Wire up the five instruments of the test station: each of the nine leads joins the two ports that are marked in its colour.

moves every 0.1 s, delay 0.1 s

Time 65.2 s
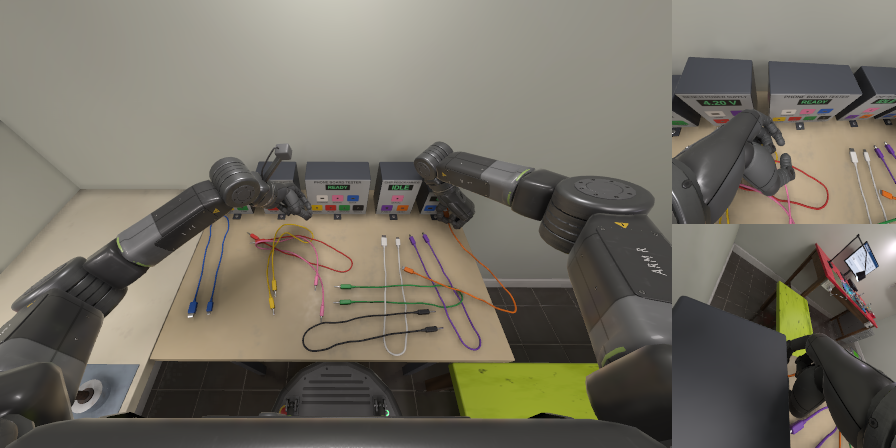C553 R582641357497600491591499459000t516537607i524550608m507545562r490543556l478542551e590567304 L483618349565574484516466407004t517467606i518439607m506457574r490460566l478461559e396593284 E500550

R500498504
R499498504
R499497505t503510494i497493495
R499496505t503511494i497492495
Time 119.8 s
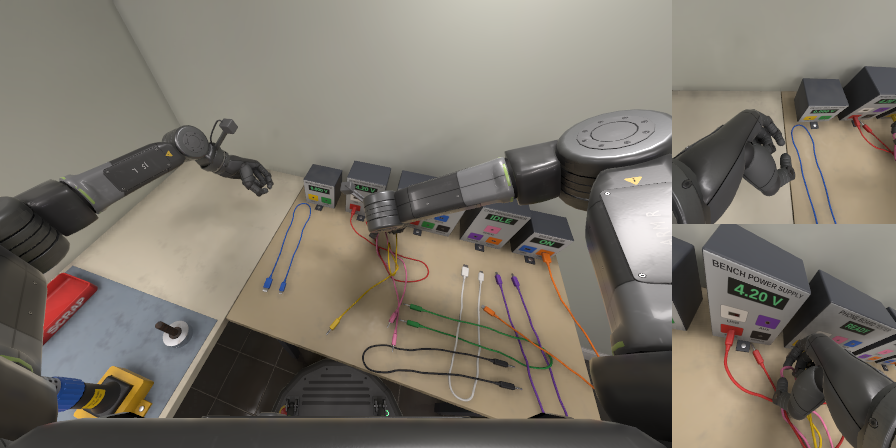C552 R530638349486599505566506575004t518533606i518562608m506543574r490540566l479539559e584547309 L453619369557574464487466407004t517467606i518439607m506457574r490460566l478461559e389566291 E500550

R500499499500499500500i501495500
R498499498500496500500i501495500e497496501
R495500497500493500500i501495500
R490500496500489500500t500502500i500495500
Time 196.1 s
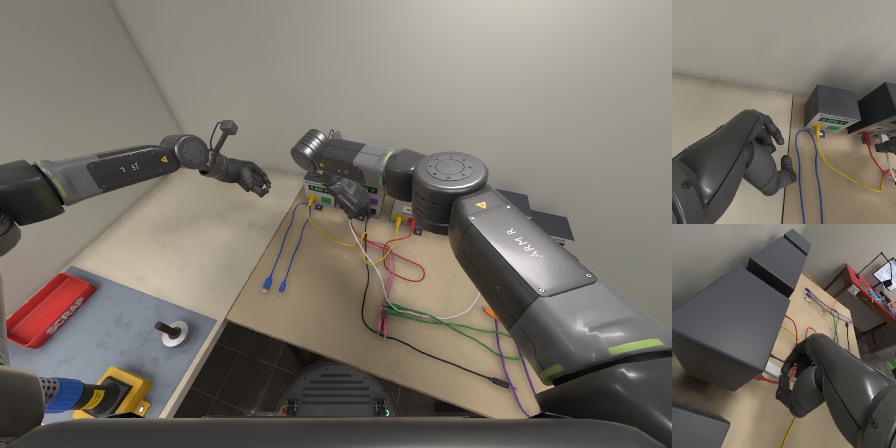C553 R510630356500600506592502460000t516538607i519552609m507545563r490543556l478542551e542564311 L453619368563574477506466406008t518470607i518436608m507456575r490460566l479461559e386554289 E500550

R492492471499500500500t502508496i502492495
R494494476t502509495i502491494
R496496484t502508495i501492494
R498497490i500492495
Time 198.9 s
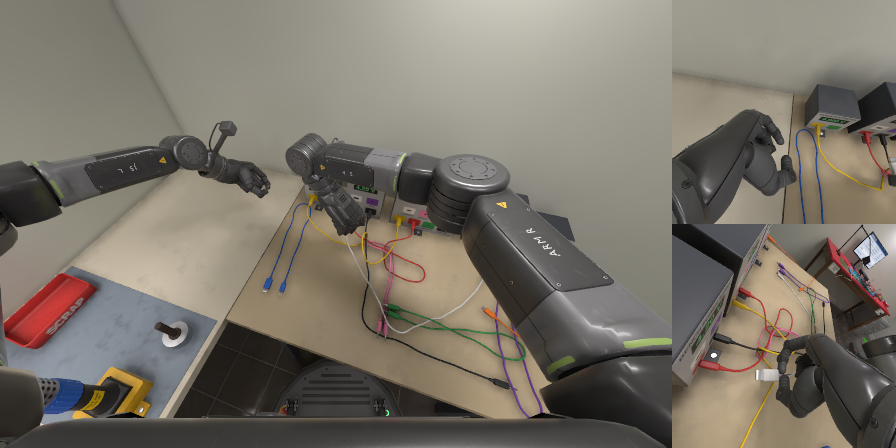C552 R506628343492600502580507440000t516538607i525550608m507545563r490543556l478542551e549565313 L453619368564574477506466406008t518470607i518436608m507456575r490460566l479461559e386554290 E500550

R500499498500512505500e506493502
R500499498500509504500
R501499499500505502500e501495501
R501500499499502501500
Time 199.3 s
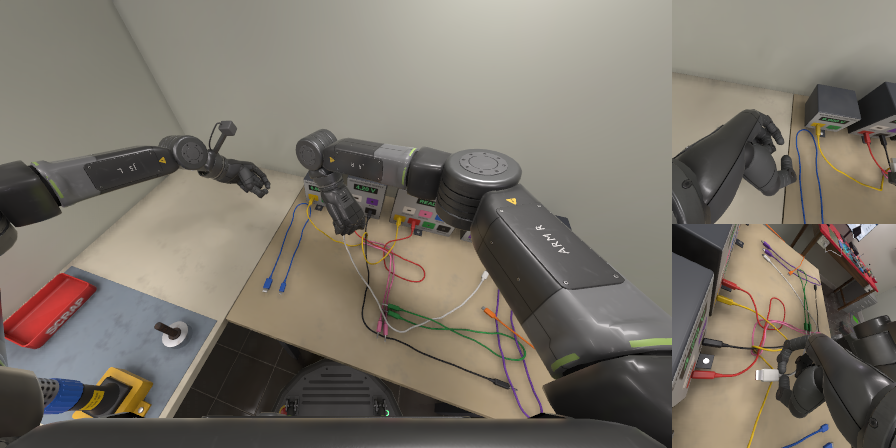C552 R505628343487599503571511430000t516538607i525550608m507545563r490543556l478542551e551563313 L453618368564574477506466406008t518470607i518436608m507456575r490460566l479461559e386554289 E500550

R501499499
hold
hold
R503500504501501500500
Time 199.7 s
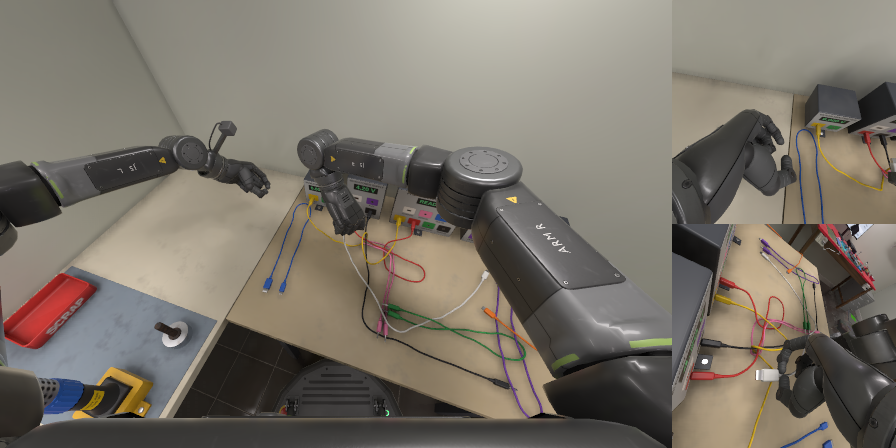C552 R505628343487599502570511430000t516538607i525550608m507545563r490543556l478542551e551562313 L453619368564574477506466406008t518470607i518436608m507456575r490460566l479461559e386554289 E500550

R505502509e494496500
R506503515501501499500
R506503518501500498500
R506502515501500499500
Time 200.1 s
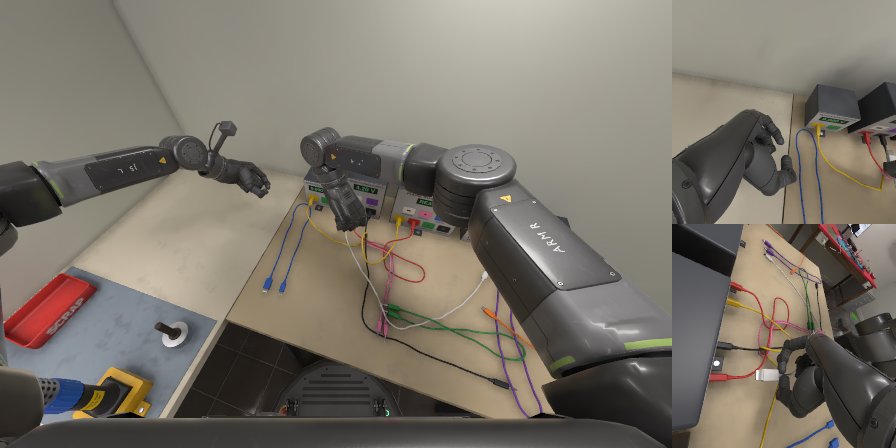C552 R507629349489599504570511429000t516538607i525550608m507545563r490543556l478542551e547562313 L453619368564574477506466406008t518470607i518436608m507456575r490460566l479461559e386554290 E500550

R505501509
R503500504
hold
hold
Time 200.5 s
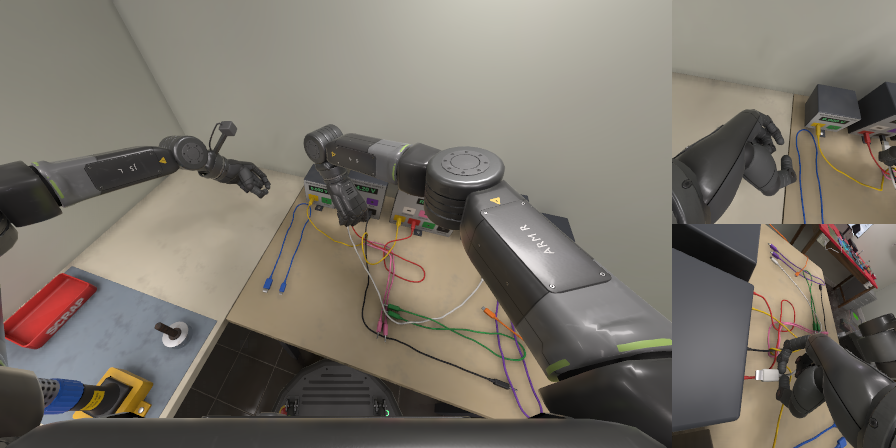C552 R508630352489599504570511429000t516538607i525550608m507545563r490543556l478542551e545562313 L453619368564574477506466406008t518470607i518436608m507456575r490460566l479461559e386554289 E500550

hold
R502499503
R504500507501501500500
R506501512
R506501514
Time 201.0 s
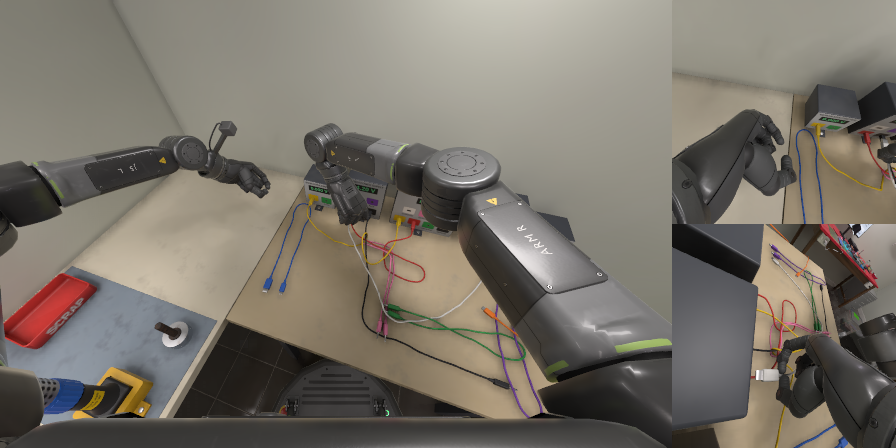C552 R509630354489599505569511429000t516538607i525550608m507545563r490543556l478542551e544562312 L453619368564574477506466406008t518470607i518436608m507456575r490460566l479461559e386554290 E500550

R504500511
R504500507
R504500504
R503499503
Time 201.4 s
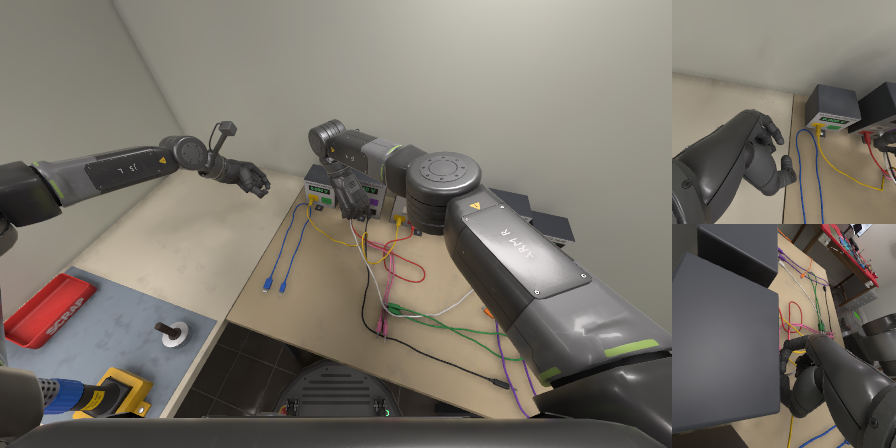C552 R510631359489599505569511429000t516538607i525550608m507545563r490543556l478542551e538563311 L453619368564574477506466406008t518470607i518436608m507456575r490460566l479461559e386554289 E500550

R502498503
R502497502
R502496503t503509495i496494496
R502496503t503510494i496493495
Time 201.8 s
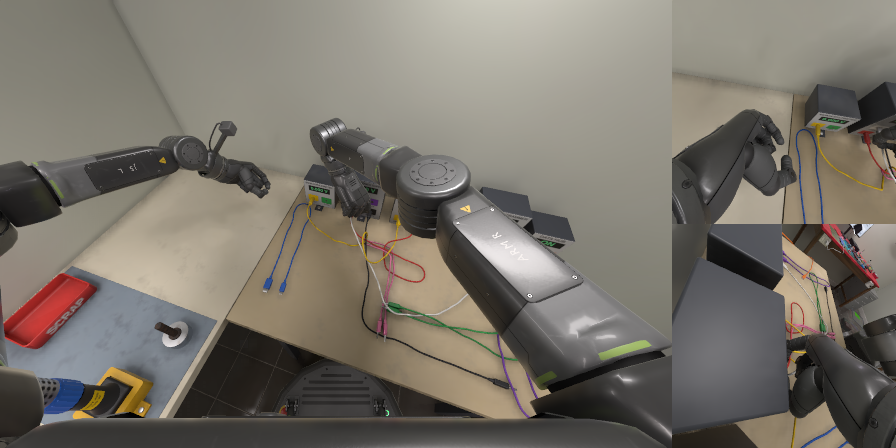C552 R511631361489599505569511429000t515538607i525550608m507545563r490543556l478542551e534564310 L453619368564574477506466406008t518470607i518436608m507456575r490460566l479461559e386554290 E500550

Rt504512493i498491493
Rt505513493i500488492
Rt505514492i500487491
R503498500t506515491i502486490
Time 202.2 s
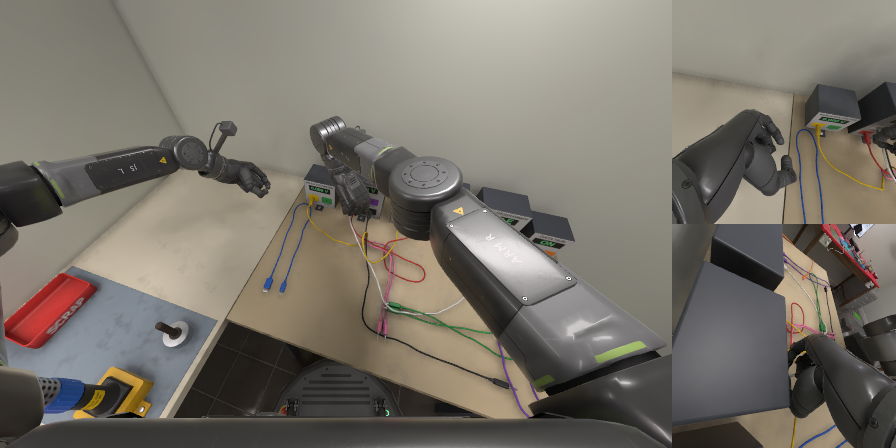C552 R511630361489599505569511429000t513539607i520552609m507545563r490543556l478542551e532564310 L453619368564574477506466406008t518470607i518436608m507456575r490460566l479461559e386554290 E500550

Ri502486489
hold
hold
R503499500501497500500
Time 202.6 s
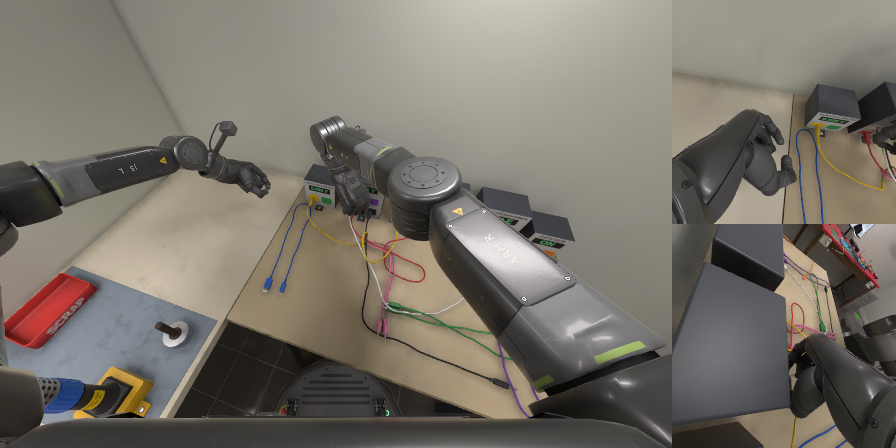C552 R511630362489599505569511429000t513539607i519552609m507545563r490543556l478542551e532564310 L453619368564574477506466406008t518470607i518436608m507456575r490460566l479461559e386554290 E500550

R503498500501493499500
R504498500502489498500
R504498500503486498500
R504498500503485498500
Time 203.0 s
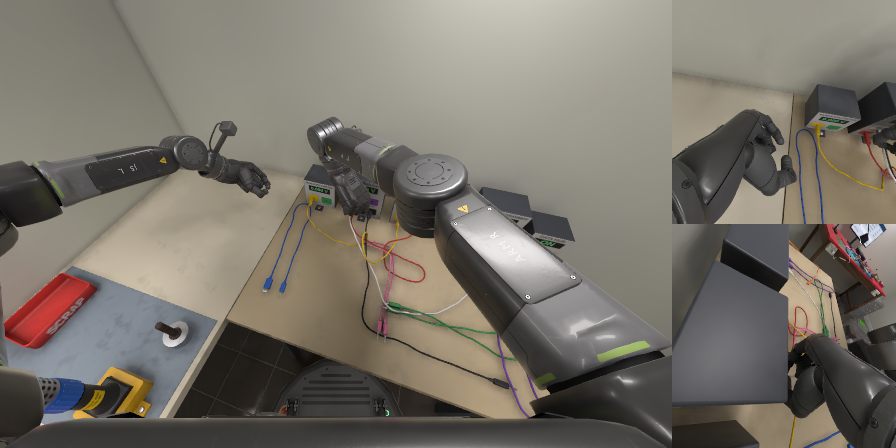C552 R511630362490599505576511436000t513539607i520552609m507545563r490543556l478542551e535563311 L453619368564574477506466406008t518470607i518436608m507456575r490460566l479461559e386554290 E500550

R503497501503485498500e513499503
R503497501503485498500
R503498501503486498500
R502498501503489499500e510501501
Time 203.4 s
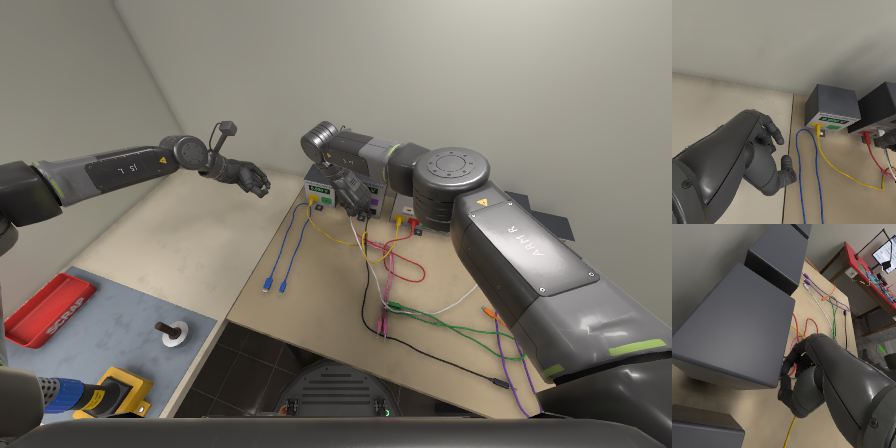C552 R511630362491599507588511454000t513539607i519552609m507545563r490543556l478542551e541562312 L453619368564574477506466406008t518470607i518436608m507456575r490460566l479461559e386554290 E500550

R502498501502492499500
R502498501501495500500
R502498501501498500500
hold
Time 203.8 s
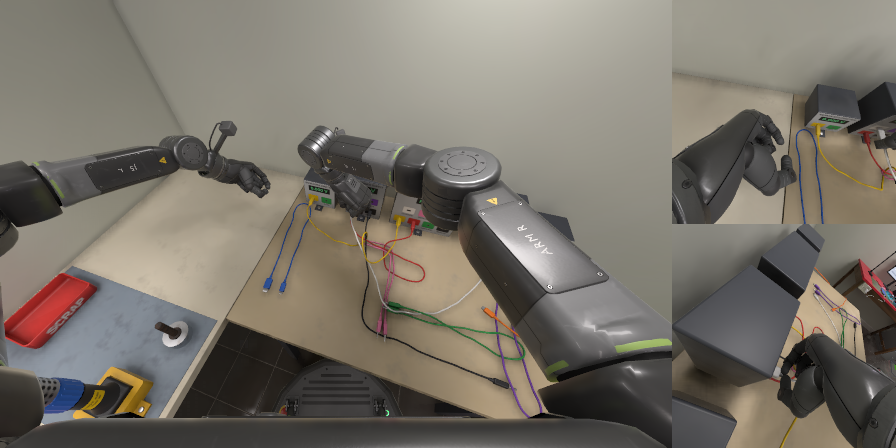C552 R511630362492599508593510465000t514539607i519552609m507545563r490543556l478542551e544562313 L453619368564574477506466406008t518470607i518436608m507456575r490460566l479461559e386554290 E500550

hold
R502498503
R502497506501500500500
R502497507
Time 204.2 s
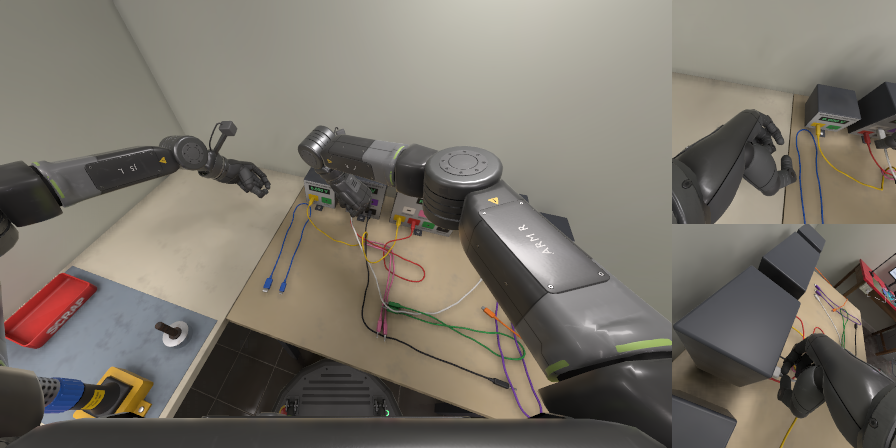C552 R511630362492599509593510466000t514538607i519552609m507545563r490543556l478542551e544562313 L453619368564574477506466406008t518470607i518436608m507456575r490460566l479461559e386554290 E500550

R504497508502500499500
R504498508
R504498509502500500500
R505498510503501500500
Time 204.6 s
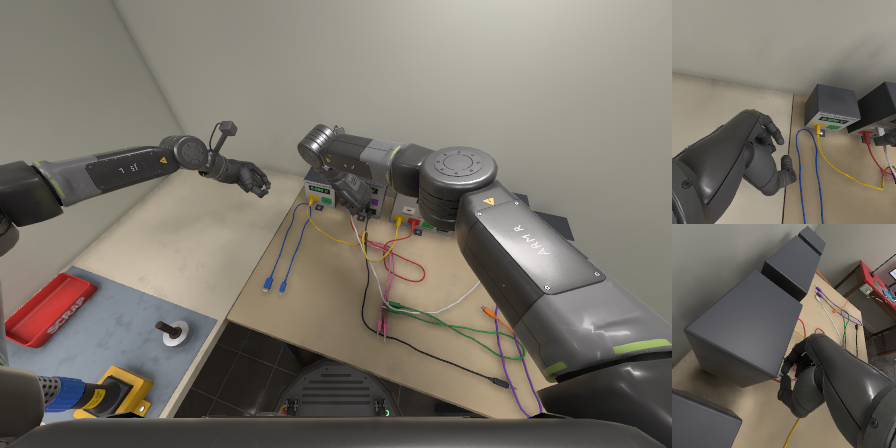C552 R512630364493599510593510466000t513539607i519553609m507545563r490543556l478542551e543562313 L453618369564574477506466406008t518470607i518436608m507456575r490460566l479461559e386554291 E500550

R506498511
R506499511
hold
R504499507
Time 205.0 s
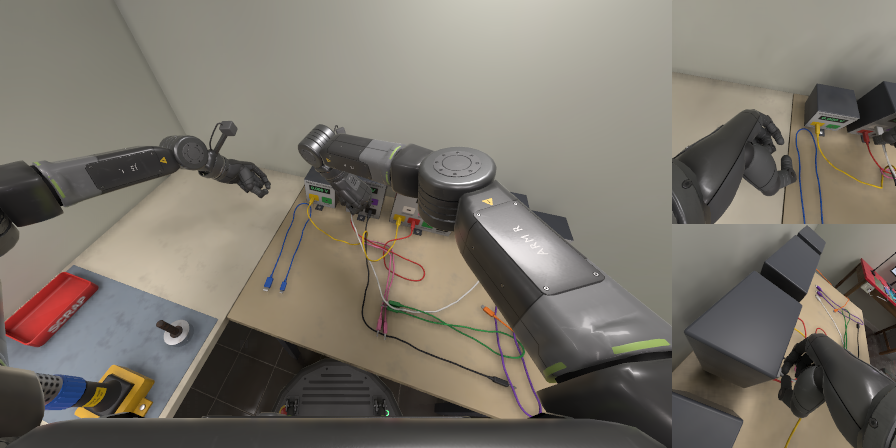C552 R512630365493599511593510466000t513539607i519553609m507545563r490543556l478542551e543562314 L453618369564574477506466406008t518470607i518436608m507456575r490460566l479461559e386554291 E500550

R503499503
R502499502
hold
hold
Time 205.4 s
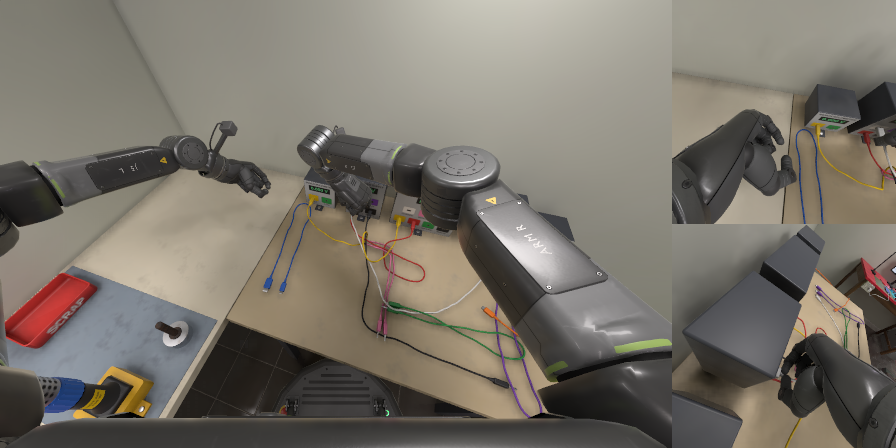C552 R512630364493599512593510465000t513539607i519553609m507545563r490543556l478542551e544562313 L453619368564574477506466406008t518470607i518436608m507456575r490460566l479461559e386554290 E500550

R503499503
L502499499
R502499501500500500500t505510493i502490492m500499503r500499502l500499501 L508499498500503500500
R502499499499500500500t504501498i500500497m499499506r500498506l501497503 L517499495500507500500
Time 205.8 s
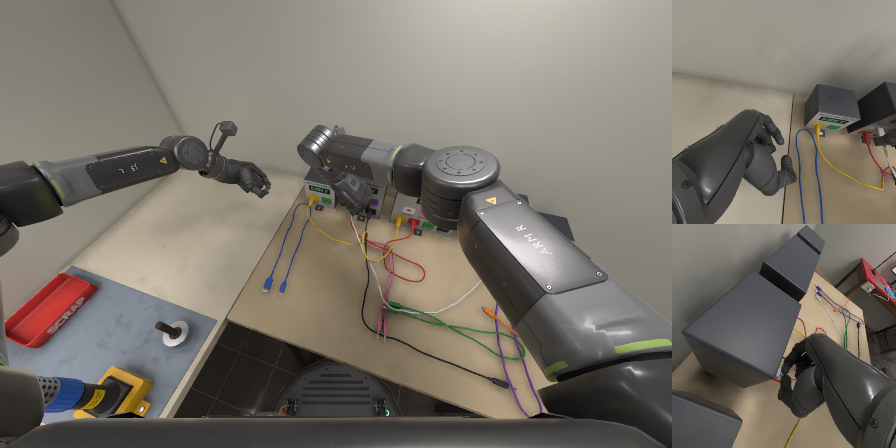C552 R512630364493599512593510465000t514539607i519553609m507545563r490543556l478542551e544562313 L453619368564574477506466406008t518470607i518436608m507456575r490460566l479461559e386554290 E500550

R502499498t504494500i499508499m499498508r501497507l501498505 L528499492500511500500
R502498498t504493500i499509499m500500504r500499507 L534498490500513501500
R502493496500500501500t502493501i499509500m500500502l500500502 L529498490500511501500
R502487493i499503501m500500502r500500502l500500502 L520498493500507500500
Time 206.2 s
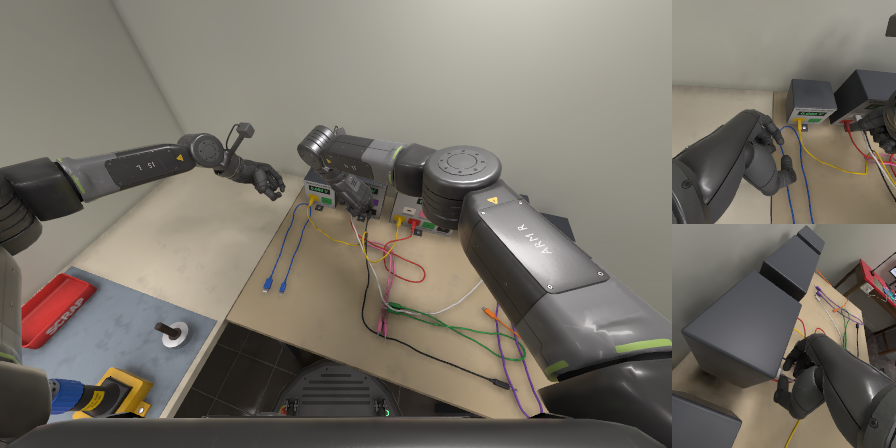C553 R512629362493599511593510465005t518532606i518562607m506543570r490540564l478540556e545561313 L465619364558574466490466407008t518470607i518436608m507456575r490460566l479461559e391555294 E500550

R505479487500501500500t500499501i500500501m500500502r500500502 L509498496
R512475481500503500500t500501500m500500502l500500502e526478503 L503498498501501500500
R527480476501506499500m500500502e538473502
R540489472500509499500m500500502l501500501e545479500
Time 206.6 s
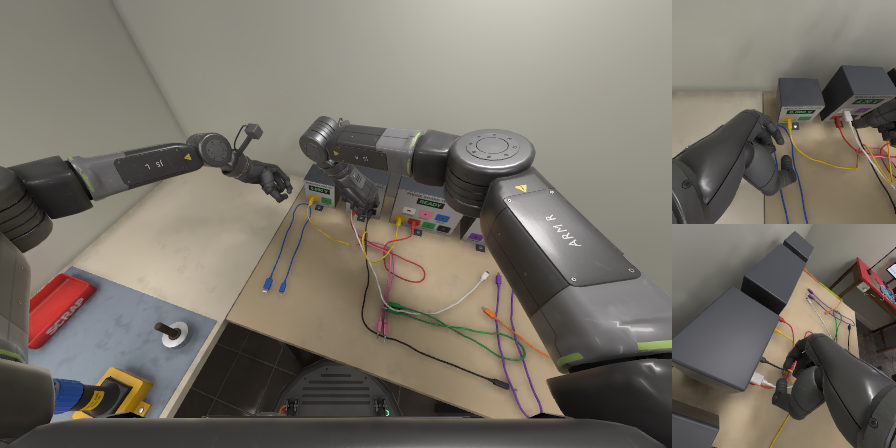C552 R517620356494599512592510462005t518532607i518562608m506543573r490540566l478540558e556553314 L467618363557574465487466407008t518470607i518436608m507456575r490460566l479461559e392555295 E500550

R546495471500511499500l501500501e547482496
R547496471500511499500e543475493
R547499470500511499500e542477490
R546502470499511499500e541486488
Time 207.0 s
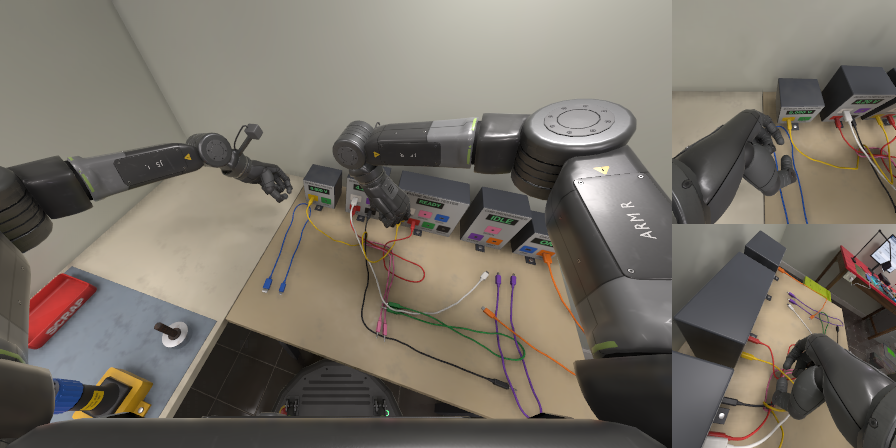C552 R536619344497599514585510448005t518532606i518562608m506543574r490540566l479539559e575544311 L467618363557574465487466407008t518470607i518436608m507456575r490460566l479461559e391556295 E500550

R546505471499512498500e541495486
R546508472500511498500
R546511472500511499500
R545513471500511499500
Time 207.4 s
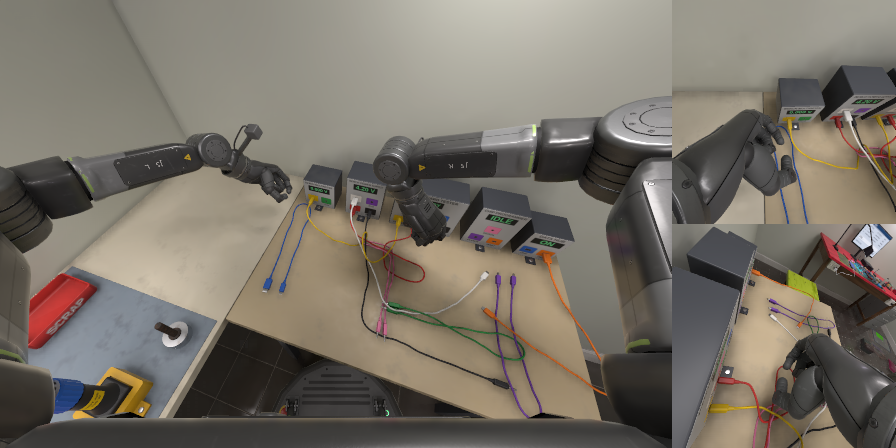C552 R555623332501599514576508435005t518532606i518562608m506543574r490540566l479539559e593543304 L467619363557574465487466407008t518470607i518436608m507456575r490460566l479461559e391556295 E500550

R544516472499510498500 L501499499
R543518473499510498500
R542520474500510499500
R540521474500510499500
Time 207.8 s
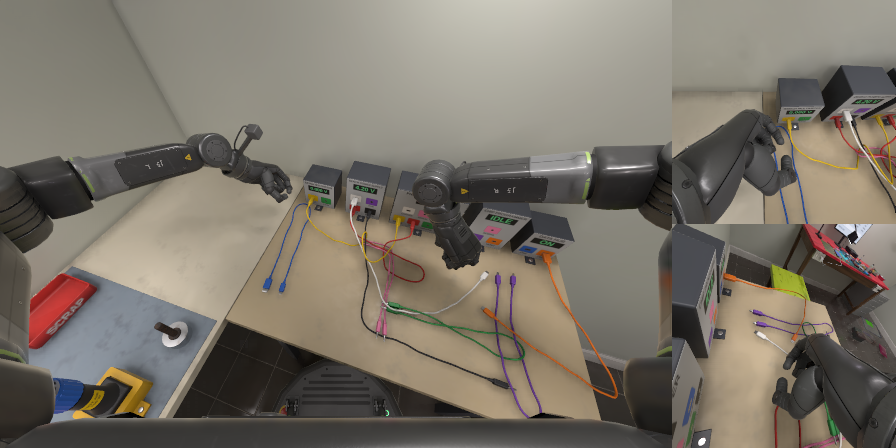C552 R573630321505599513565507424005t518532606i518562608m506543574r490540566l479539559e608546295 L467619363557574465487466407008t518470607i518436608m507456575r490460566l479461559e391556295 E500550

R537520476500509498500
R531517480500507499500
R522512485500505499500
R513507490500503499500
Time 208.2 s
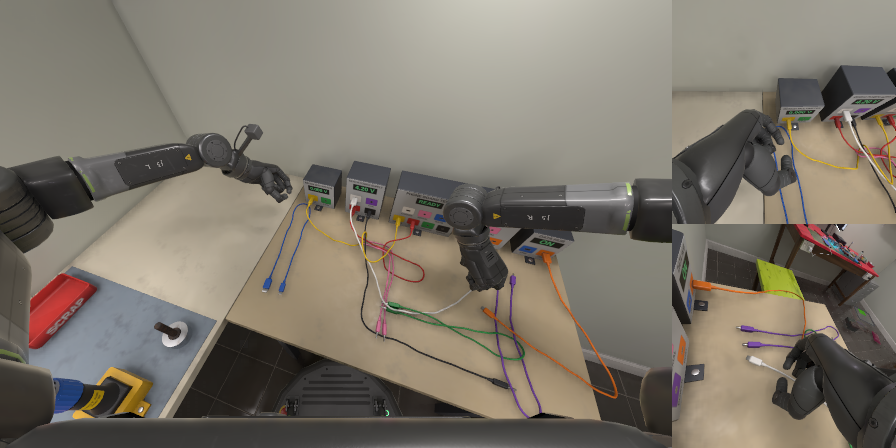C552 R586638314508599513557506418005t518532606i518562608m506543574r490540566l479539559e615549288 L467619364557574465487466407008t518470607i518436608m507456575r490460566l479461559e391556295 E500550

R506502496500502499500
hold
hold
hold
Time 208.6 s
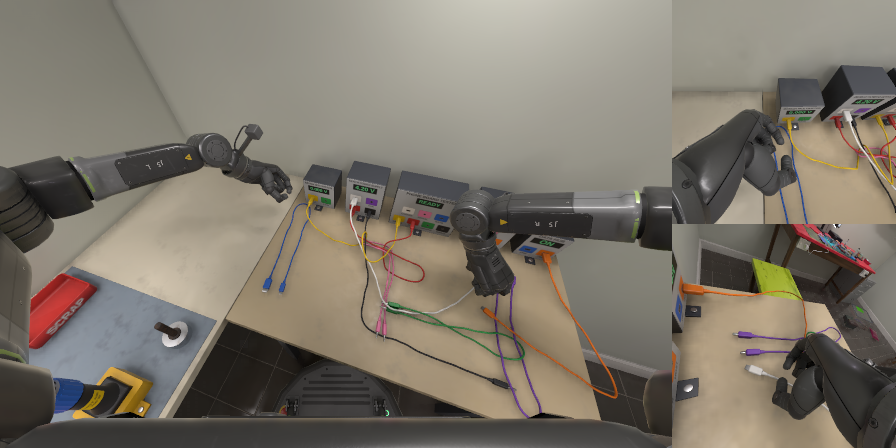C552 R588639312509599512555505417005t518532606i518562608m506543574r490540566l479539559e617550286 L467619364557574465487466407008t518470607i518436608m507456575r490460566l479461559e391556295 E500550

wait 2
R499499499 L500498499
hold
R499499499
hold
L500499499
hold
R501501500500498500500
R503502501500496500500
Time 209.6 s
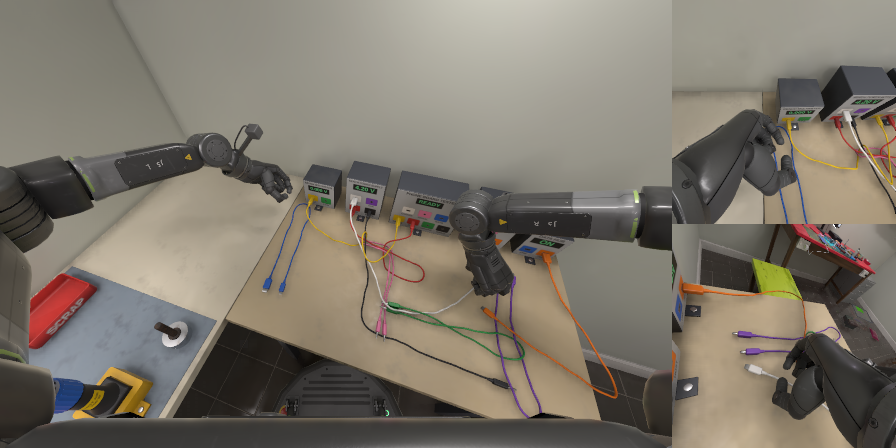C552 R588639312509599512556505417005t518532606i518562608m506543574r490540566l479539559e617551286 L467618364557574465487466407008t518470607i518436608m507456575r490460566l479461559e391556295 E500550

R505504503500495500500
R507506504500493500500
R507509504500492500500
R506510504500493500500
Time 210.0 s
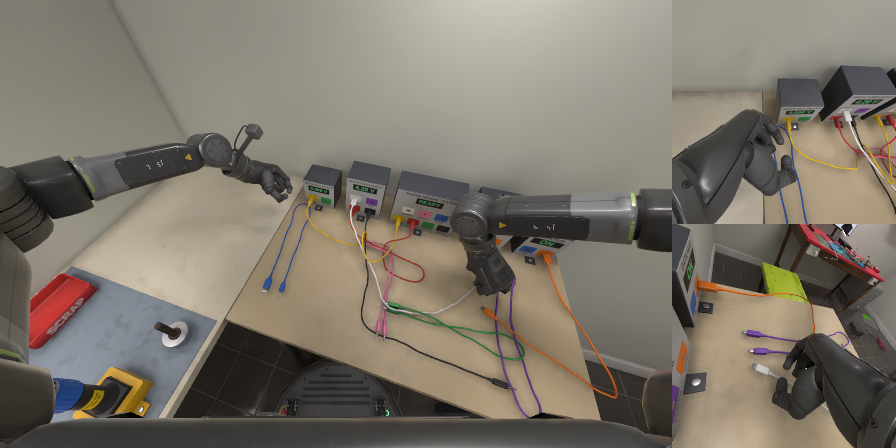C552 R591642314507599513564505423005t518532606i518562608m506543574r490540566l479539559e617552286 L467619364557574465487466407008t518470607i518436608m507456575r490460566l479461559e391556295 E500550

R504511502500495500500
R502512501
R501509499
R500506499
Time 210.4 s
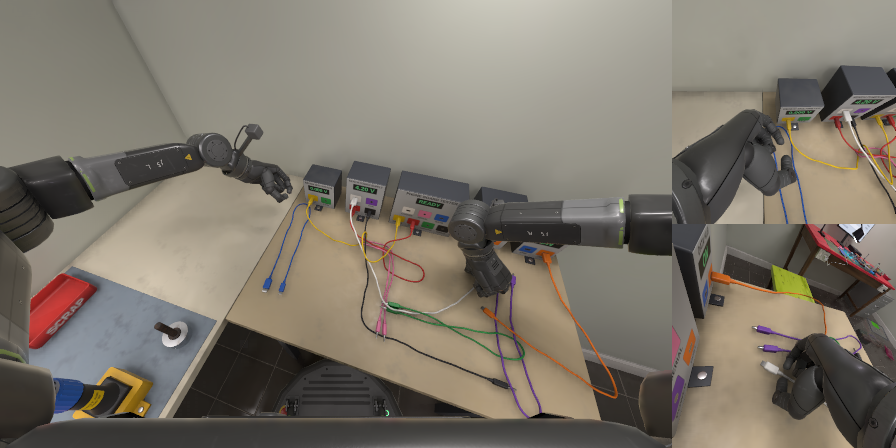C552 R592647315507599513567505426005t518532606i518562608m506543574r490540566l479539559e616554287 L467619363557574465487466407008t518470607i518436608m507456575r490460566l479461559e391556295 E500550

hold
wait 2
Rt500502500i500498500
Rt499504500i500496500 L500499499
hold
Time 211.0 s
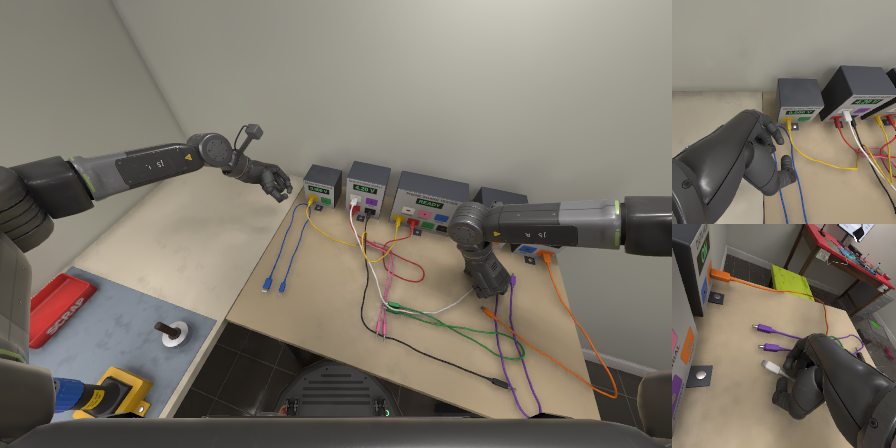C552 R592648315507599513567505426004t518533606i518561607m506543574r490540566l479539559e616554287 L467619364557574465487466407008t518470607i518436608m507456575r490460566l479461559e391556295 E500550

Rt500503500i500496501
Ri500496501
Rt500502500i500496501
Rt500502500i501496500
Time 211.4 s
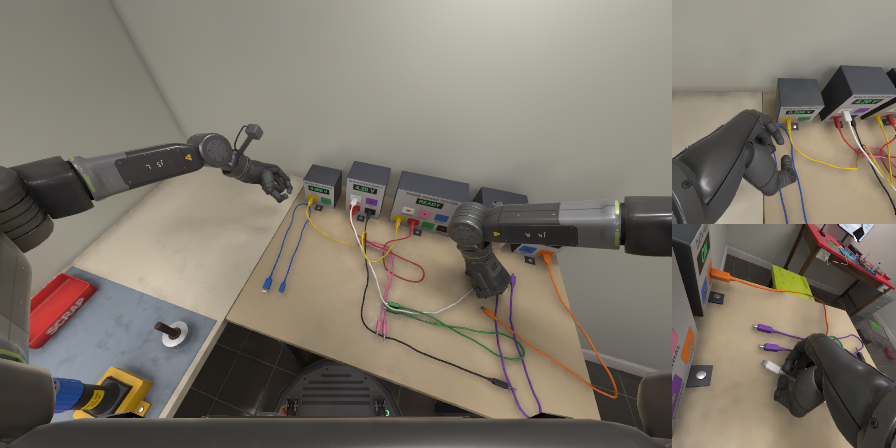C552 R592648315507599513567505426000t518537606i519556608m506543574r490540566l479539559e616554287 L467619364557574465487466407008t518470607i518436608m507456575r490460566l479461559e391556295 E500550

Rt500502500i501496500
Rt500501499i500498499
Rt500503498i500496498m500500499r500500498l500500499
Rm500500498r500500497l500500498
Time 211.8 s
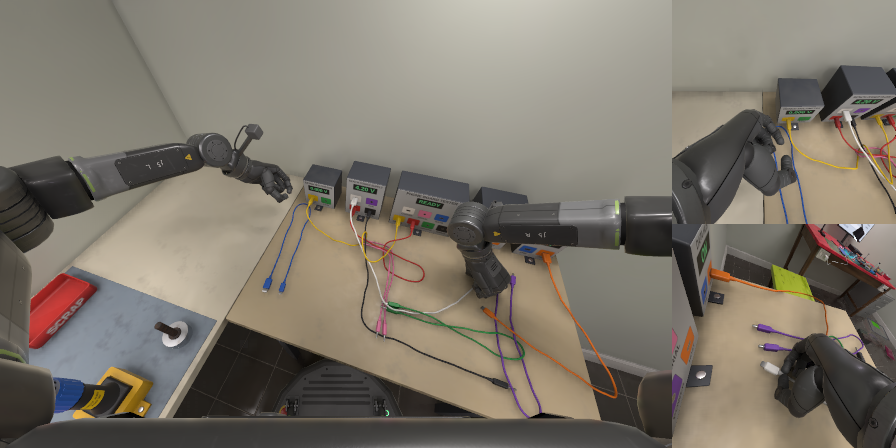C552 R592648315507599513567505426000t517538606i519554608m506543574r490540566l479539559e616554287 L467619364557574465487466407008t518470607i518436608m507456575r490460566l479461559e391556295 E500550

Rm500500497r500500497
Rr500500498
Rl500500499
hold
R500497499
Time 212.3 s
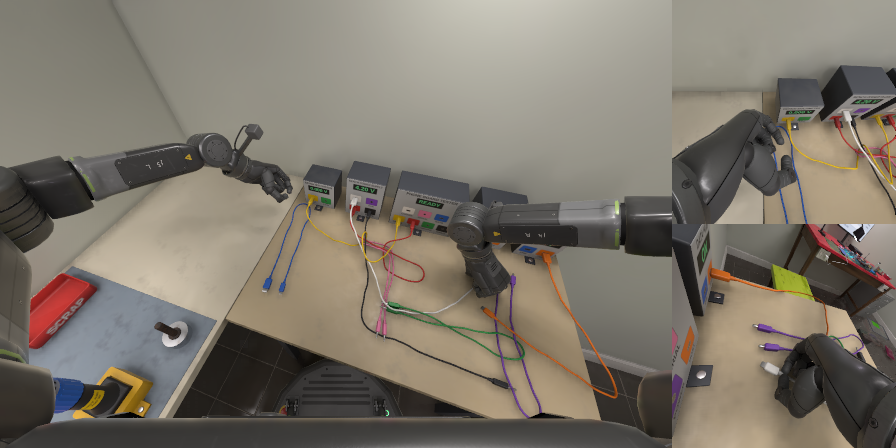C552 R592648315507599513567505426000t517538606i519553607m507543571r490540563l479540557e616554287 L467618364557574465487466407008t518470607i518436608m507456575r490460566l479461559e391556295 E500550

R500493499
R500487500m500501499r500501499
R500483499l501500499
R499484499m500500498r500501498
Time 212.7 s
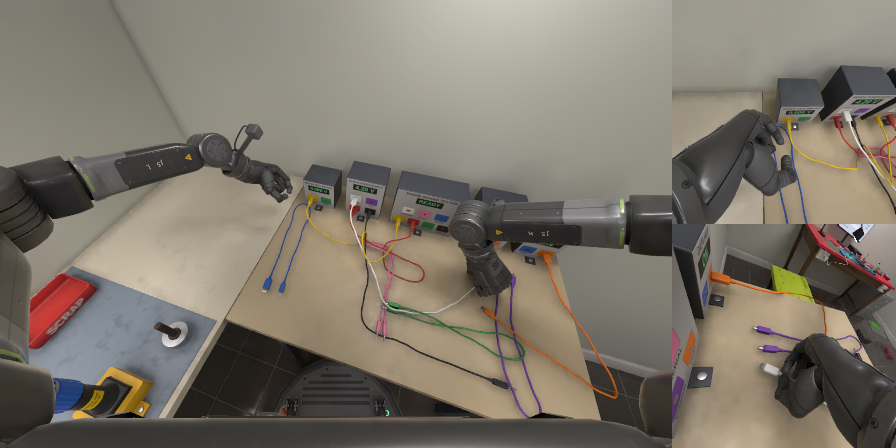C552 R592644315507599513567505426000t517538606i519553607m507544570r490541562l478540556e617552285 L467619363557574465487466407008t518470607i518436608m507456575r490460566l479461559e391556295 E500550

R499487499m500500498l500501498
Rr500500498
R500497499
hold
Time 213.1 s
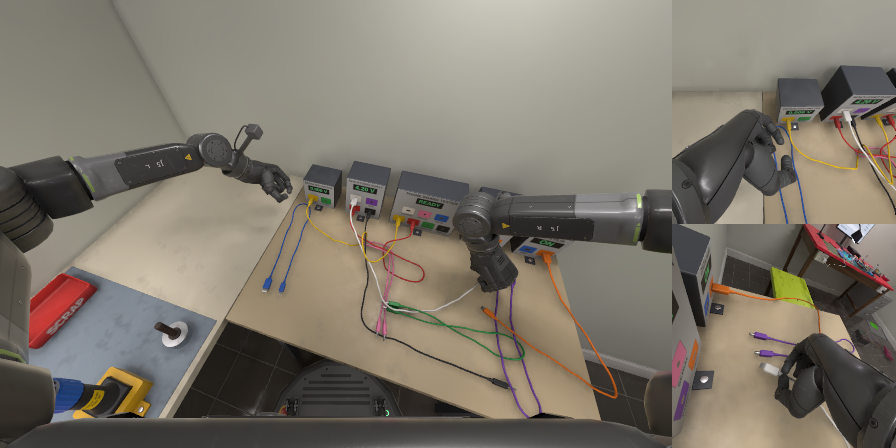C552 R592640315507599513567505426000t517538606i519553607m507544568r490541561l478540555e618551285 L467618363557574465487466407008t518470607i518436608m507456575r490460566l479461559e391556295 E500550

hold
R494495501500499500500
R487490504500497500500
R476482508500494499500
R467475512500491499500
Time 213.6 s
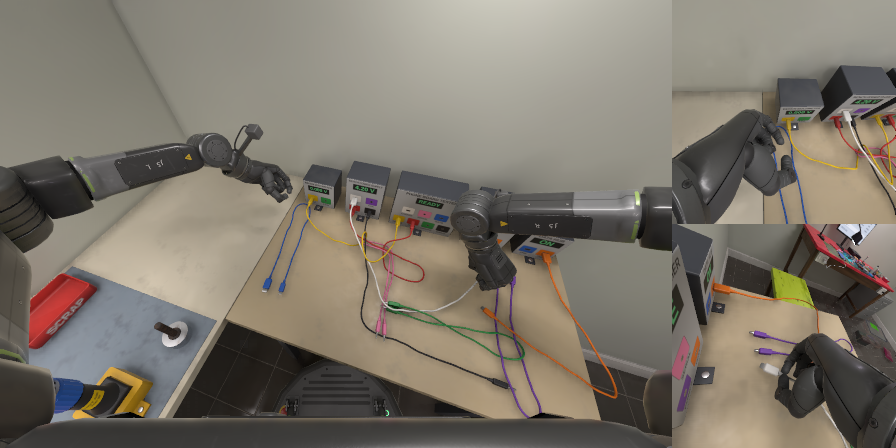C552 R589639316507599513568505427000t517538606i519553607m507544568r490541560l478541554e617550286 L467618363557574465487466407008t518470607i518436608m507456575r490460566l479461559e391556295 E500550

R461473514500490499500
R457474515500489499500
R455479515499489499500
R454485516499488499500e462492527
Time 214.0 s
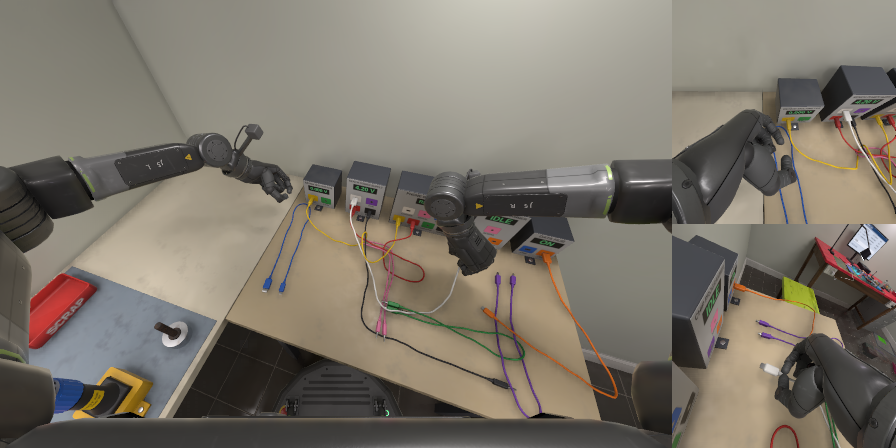C552 R572627323506599514579504439000t517538606i519553607m507544568r490541560l478541554e604545298 L467619363557574465487466407008t518470607i518436608m507456575r490460566l479461559e391556295 E500550

R452492517500487499500e457495527
R453498517501487499500
R457503515500489499500
R464505513500491499500
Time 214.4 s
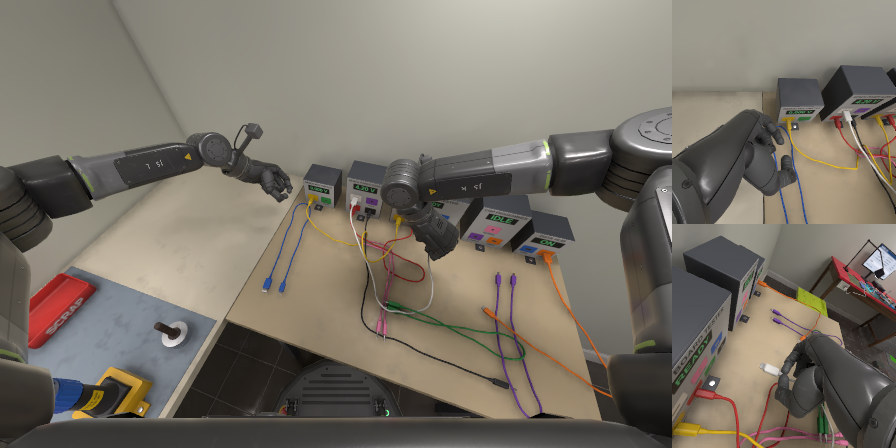C553 R552625330506599514589502455000t517538606i519553607m507544568r490541560l478541554e587545307 L467618363557574465487466407008t518470607i518436608m507456575r490460566l479461559e391555295 E500550

R474504509500493499500
R484502505501495500500
R493500502
R499500500
